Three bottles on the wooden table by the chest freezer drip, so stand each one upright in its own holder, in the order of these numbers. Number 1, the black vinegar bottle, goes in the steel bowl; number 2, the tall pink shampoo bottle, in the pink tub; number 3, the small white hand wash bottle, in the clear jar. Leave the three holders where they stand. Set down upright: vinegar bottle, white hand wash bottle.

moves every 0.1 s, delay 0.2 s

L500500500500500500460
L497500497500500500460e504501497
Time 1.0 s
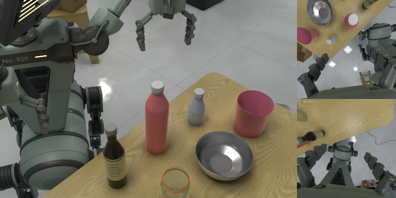C544 R428631360500600500402500479116e347584382 L511624433500600500402500478116e507588514

L493500491499500500460e511504491
L486499481497500499500e509500487
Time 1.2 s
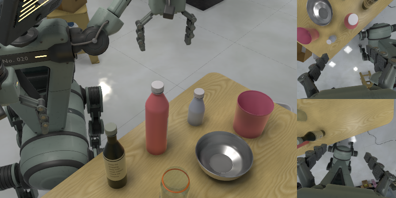C544 R428630360500600500402500479116e347584382 L511624432500600500402500478116e507588514

L479499471494500499460e510497483
L472499463491500498468e512497480
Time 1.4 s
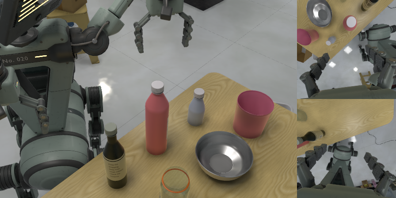C544 R428631360500600500402500479116e347584382 L509623430500600499402500478108e509588512

L469502459489500498500e513498477
L468505458488500498500e513500475
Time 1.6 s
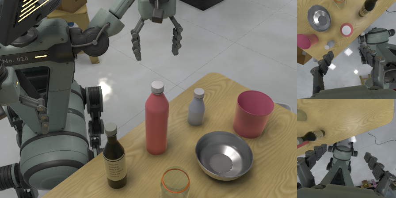C544 R428630360500600500402500479116e347584382 L504623423502600494402500478081e511587508

L468508458488500499500e508496476
L469512458487500499500e506495476
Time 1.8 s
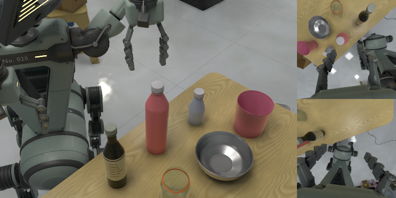C544 R428631360500600500402500479116e347584382 L497624413504599486402501478070e513586503

L469515459487501498500e504493476
L471517462488501498500e504494474
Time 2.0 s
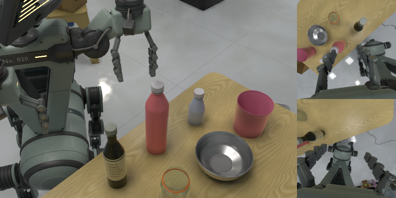C544 R428630360500600500402500479116e347584382 L490626404506597478402501478070e515585497

L473518464489500499500e501493474
L478516472492500500500e500495477
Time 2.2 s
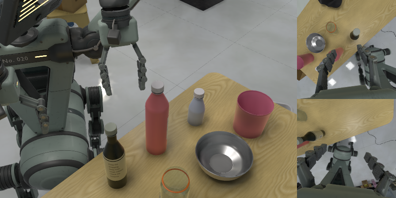C544 R428630360500600500402500479116e347584382 L483629396508595469402501478070e515583492

L485511481e503499480
L493505490e505502487
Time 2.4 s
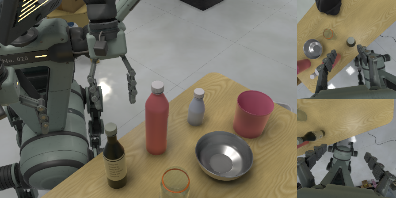C544 R428631360500600500402500479116e347584382 L478633388509592463402501478070e515581486

L498502496e504503496
L500500499499501500500e502502500
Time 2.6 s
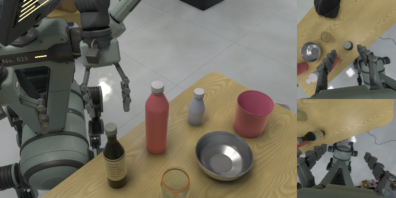C544 R428631360500600500402500479116e347584382 L475635385509592461402501478070e515580481

hold
hold
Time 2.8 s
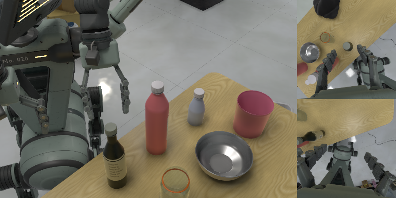C544 R428631360500600500402500479116e347584382 L475636384509592461402500478070e516580479

L500504499
L501510496
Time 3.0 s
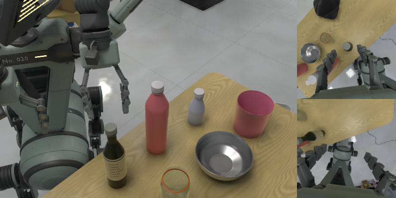C544 R428630360500600500402500479116e347584382 L475635384509591461402500479070e516581480

L502517493
L502523490499500500482
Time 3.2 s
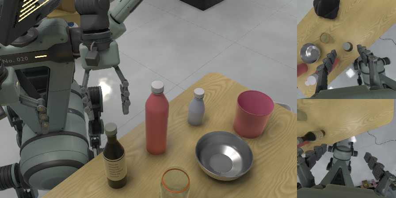C544 R428630360500600500402500479116e347584382 L475637384509591460402500479070e516581479

L501522491
L501515494
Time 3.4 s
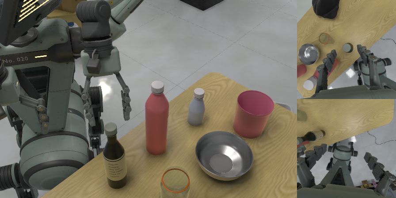C544 R428631360500600500402500479116e347584382 L476641382509591460402500479070e517581478

L501507497
hold
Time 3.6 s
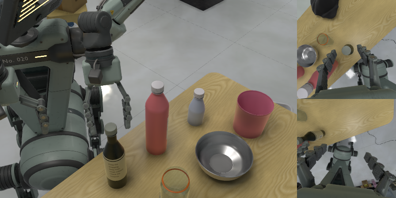C544 R428631360500600500402500479116e347584382 L476646380509591460402500479070e517581476

hold
L500500500500500500468
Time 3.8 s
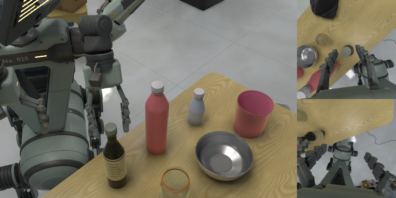C544 R428631360500600500402500479116e347584382 L476647380509591460402500479055e517581475

hold
hold
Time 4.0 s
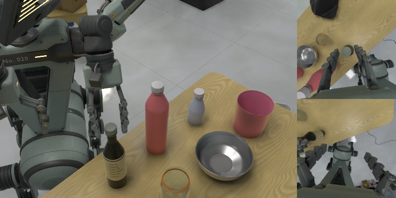C544 R428631360500600500402500479116e347584382 L476647380509591460402500479051e517581475

hold
hold
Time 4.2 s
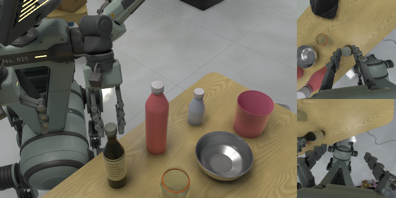C544 R428631360500600500402500479116e347584382 L476647380509591460402500479029e517581475

hold
hold
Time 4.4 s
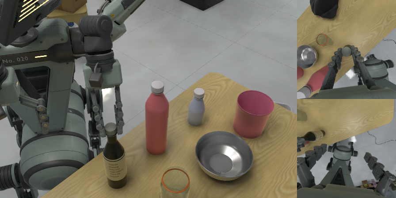C544 R428631360500600500402500479116e347584382 L476647380509591460402500479028e517581475

L500500500500500500490
hold
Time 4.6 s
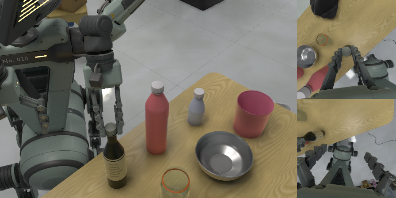C544 R428631360500600500402500479116e347584382 L476647380509591460402500479027e517581475

hold
hold
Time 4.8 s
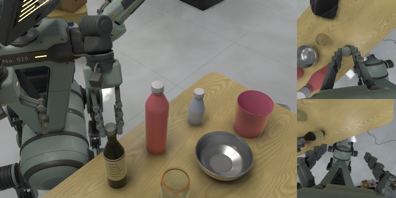C544 R428631360500600500402500479116e347584382 L476647380509591460402500479027e517581475

hold
L500495500
L501489500
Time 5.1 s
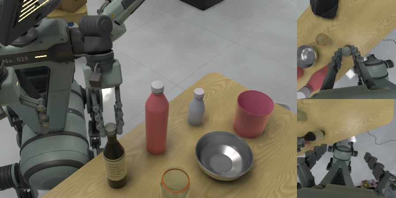C544 R428631360500600500402500479116e347584382 L476647380509591460402500479027e517581475

L503478500
L507470501
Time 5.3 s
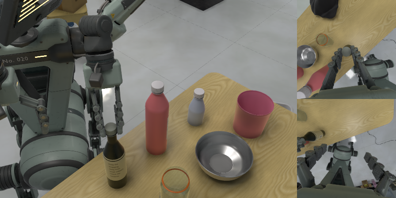C544 R428631360500600500402500479116e347584382 L476647380509591460402500479027e517581475

L517463503
L528461505
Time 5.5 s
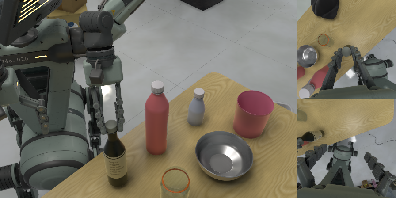C544 R428631360500600500402500479116e347584382 L477643380509591460402500479027e517581476

L536464507
L540468507
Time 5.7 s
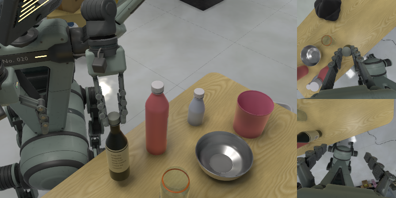C544 R428631360500600500402500479116e347584382 L480635380508591460402500479027e518582478

L542470507
L543473507
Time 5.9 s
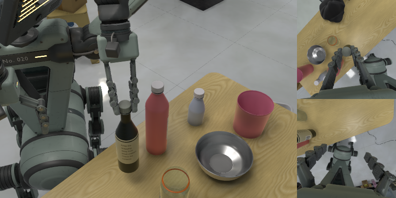C544 R428631360500600500402500479116e347584382 L488627382508591460402499479027e520585481

L546478508
L548483508500499499500
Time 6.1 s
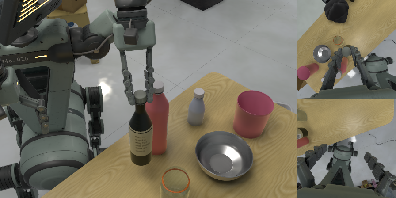C544 R428631360500600500402500479116e347584382 L497621383508591460402499479027e523588484

L549490508
L550496509
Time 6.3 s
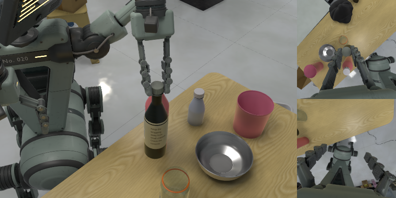C544 R428631360500600500402500479116e347584382 L507616385508591460402499479027e525592485

L550503509
L549509508
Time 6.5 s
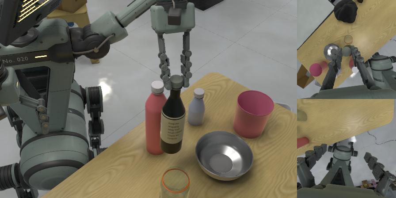C544 R428631360500600500402500479116e347584382 L518614387508591460402499479027e527595486

L548513508
L546515508
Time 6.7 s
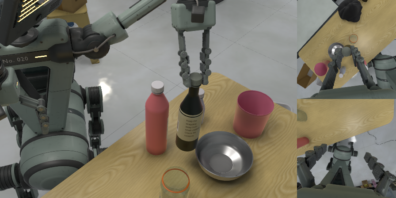C544 R428631360500600500402500479116e347584382 L529615389508591460402499479027e530600488

L539514507
L531510505
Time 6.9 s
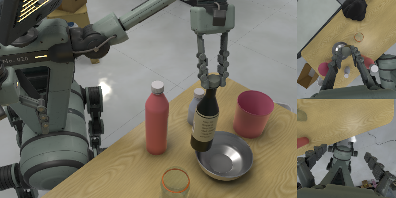C544 R428631360500600500402500479116e347584382 L539618390508591460402499479027e533605488

L521506504
L513503503
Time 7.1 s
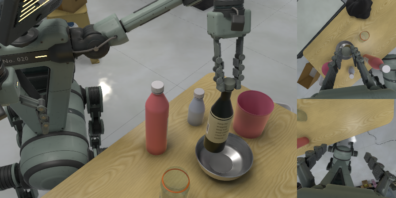C544 R428631360500600500402500479116e347584382 L548622392508591460402499479027e535610489

hold
L501498500
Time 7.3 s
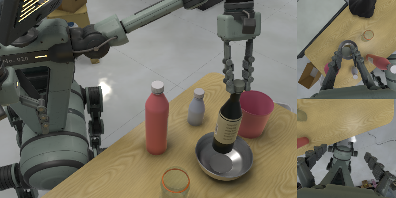C544 R428631360500600500402500479116e347584382 L554624393508591460402500479027e536612489

hold
hold
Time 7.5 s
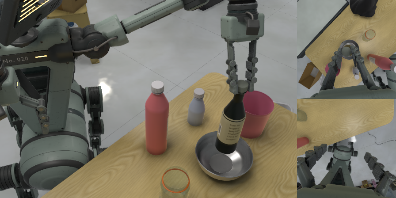C544 R428631360500600500402500479116e347584382 L555624393509591460402500478027e536613489

hold
hold
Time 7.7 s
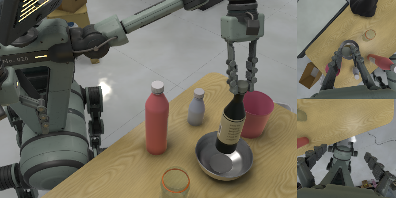C544 R428631360500600500402500479116e347584382 L555624393509591460402500478027e536613489

L499497501
hold
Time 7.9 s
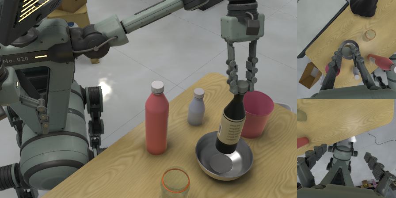C544 R428631360500600500402500479116e347584382 L555624393509591460402500478027e536613489

L499497501
hold
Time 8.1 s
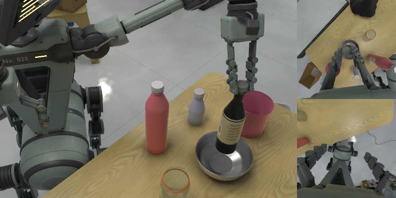C544 R428631360500600500402500479116e347584382 L555624393509591460402500478027e536613489

hold
L499503500
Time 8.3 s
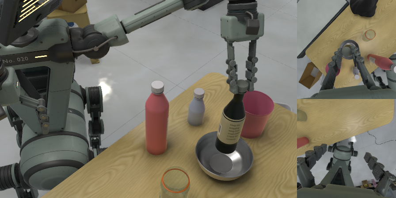C544 R428631360500600500402500479116e347584382 L555624393509591460402500478027e536613489

L499509500
L499519500
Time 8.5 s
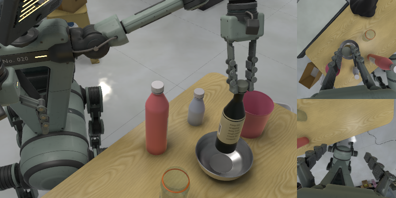C544 R428631360500600500402500479116e347584382 L555624393509591460402500478027e536613489

L500527501
L500531501
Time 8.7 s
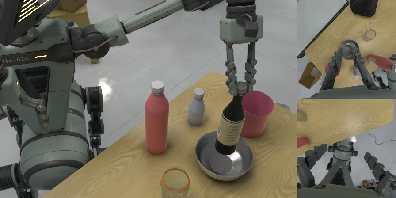C544 R428631360500600500402500479116e347584382 L555626393509591460402500478027e537615489

L500530500
L499522500
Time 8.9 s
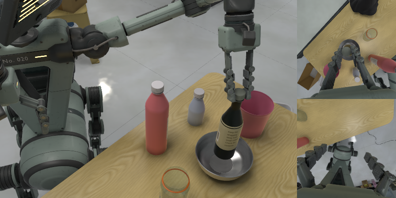C544 R428631360500600500402500479116e347584382 L555632393509591460402500478027e539622489

L499514501
L499507501
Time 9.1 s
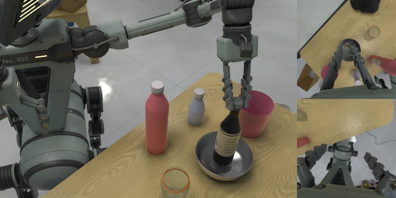C544 R428631360500600500402500479116e347584382 L555640393509591460402500478027e541631488

L499505501
L500502501
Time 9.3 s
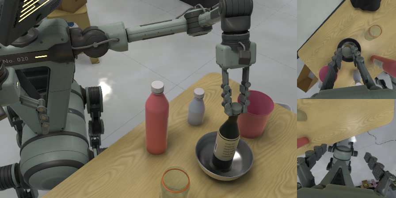C544 R428631360500600500402500479116e347584382 L555643393509591460402500478027e542638486

hold
hold
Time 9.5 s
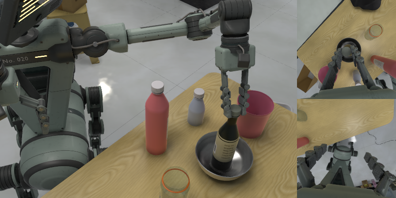C544 R428631360500600500402500479116e347584382 L555645393509591460402500478027e542641484

hold
L500500500500500500540
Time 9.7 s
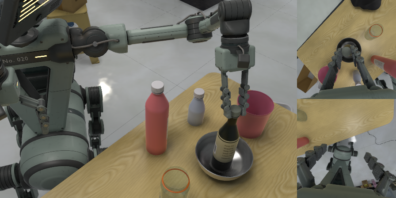C544 R428631360500600500402500479116e347584382 L555645393509591460402500478027e542641484

L500500500500500500540
L500500500500500500540
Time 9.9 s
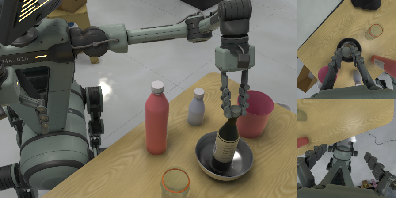C544 R428631360500600500402500479116e347584382 L555645393509591460402500478027e542641484

L500500500500500500540
hold
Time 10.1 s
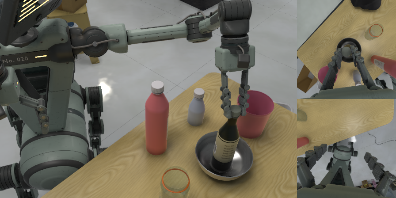C544 R428631360500600500402500479116e347584382 L555645393509591460402500478030e542641484

hold
hold
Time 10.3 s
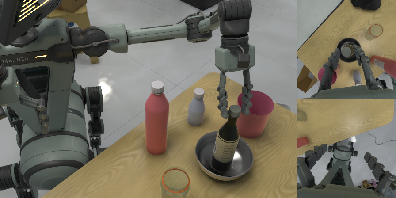C544 R428631360500600500402500479116e347584382 L555645393509591460402500478052e542641484

hold
hold
